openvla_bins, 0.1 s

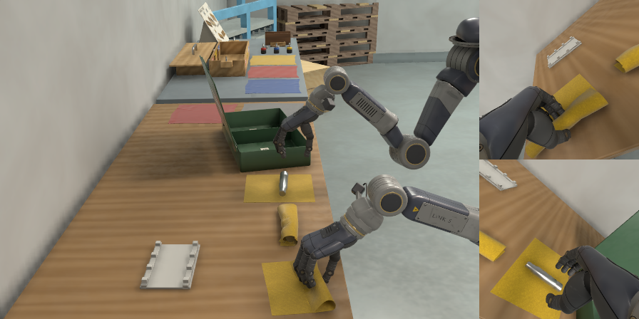R 159 -19 1573, 4 92 38, -100 1 8, 50, tips 15 14 124, 21 79 126, 4 79 125, -12 80 122, -28 81 109. L 159 247 1165, -8 92 38, 100 7 5, 25, tips 16 -23 126, 21 -63 127, 4 -62 127, -12 -60 123, -28 -58 109. Base. Camera 1542, -4 -92 -38

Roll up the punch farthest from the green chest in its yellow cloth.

128 128 128 128 128 128 133 128 128 128 128 128 128 128 128 128 128 128 128 128 128 128 128 128 128 128 128 128 24 129 122 124 128 132 126 128 130 127 128 129 127 128 128 128 128 128 128
